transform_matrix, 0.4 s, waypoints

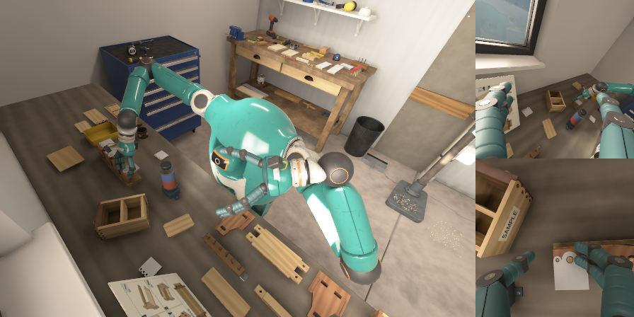R 402 -343 935, 34 8 -94, -1 -100 -9, 60, tips 0 -40 146, 12 38 146, -12 38 145. L 351 185 1293, 61 -74 -29, -66 -68 33, 126, tips 0 75 145, 12 -74 147, -12 -74 147. Base. Camera 593 401 1673, -57 -44 -69, -67 73 9
right matrix: 0.941 -0.006 0.337 0.402 -0.036 -0.996 0.082 -0.343 0.335 -0.090 -0.938 0.935; gripper: 0.060; thumb: 0.000 -0.040 0.146; index: 0.012 0.038 0.146; middle: -0.012 0.038 0.145
left matrix: 0.435 -0.660 0.612 0.351 0.009 -0.676 -0.736 0.185 0.900 0.326 -0.288 1.293; gripper: 0.126; thumb: 0.000 0.075 0.145; index: 0.012 -0.074 0.147; middle: -0.012 -0.074 0.147
base: 0.000 0.000 0.000

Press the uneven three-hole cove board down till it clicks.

right matrix: 0.945 -0.008 0.327 0.401 -0.040 -0.995 0.092 -0.343 0.325 -0.100 -0.941 0.918; gripper: 0.061; thumb: 0.000 -0.039 0.145; index: 0.012 0.039 0.146; middle: -0.012 0.039 0.147
left matrix: 0.436 -0.660 0.612 0.352 0.009 -0.677 -0.736 0.185 0.900 0.327 -0.289 1.293
